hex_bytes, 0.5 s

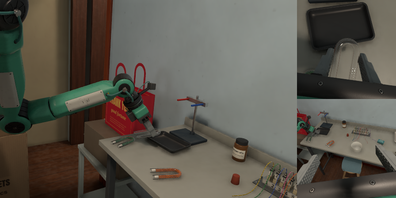R -63 -80 171, 53 41 74, 84 -13 -53, 110. L 41 358 883, 53 83 19, 33 0 -94, 49. Camera 1322, 2 26 97, 100 -9 0

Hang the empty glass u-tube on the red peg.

8008007FF800800800000A736CC7107A9C5684597D
